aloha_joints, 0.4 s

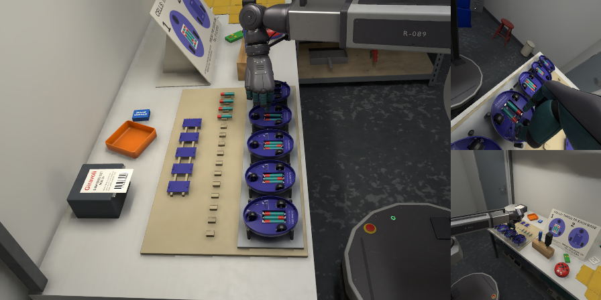R joints 20 86 107 28 -99 -114, 575 -110 83, 1 -11 -99, -10 99 -11, 11, tips 15 26 122, 15 68 123, 6 37 87, -9 31 78, -18 32 70. Torso joints 689. Base. Camera 546 790 778, 13 -71 -69, -99 -8 -10
[0.344, 1.492, 0.107, 0.485, -1.730, -1.994, 0.12, 0.015, 0.026, 0.122, 0.015, 0.068, 0.123, 0.006, 0.037, 0.087, -0.009, 0.031, 0.078, -0.018, 0.032, 0.070, 0.689, 0.000, 0.000, 0.000]

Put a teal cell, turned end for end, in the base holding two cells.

[0.348, 1.489, 0.197, 0.555, -1.724, -1.943, 0.09, 0.015, 0.028, 0.122, 0.015, 0.067, 0.123, 0.007, 0.037, 0.087, -0.009, 0.031, 0.078, -0.018, 0.032, 0.071, 0.689, 0.000, 0.000, 0.000]
